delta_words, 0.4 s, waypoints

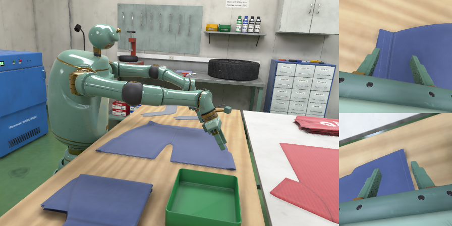R 249 425 1035, 48 86 -15, -27 -1 -96, 62. L 209 443 1443, 43 90 -7, -16 0 -99, 63. Base. Camera 525, 1 28 96, 100 -5 0

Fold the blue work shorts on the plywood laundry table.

R right 37 down 43 away 3 ccw 4 tipright 1 L right 43 down 27 away 8 tipnear 1 cw 1 tipright 4 close 3 B500500500
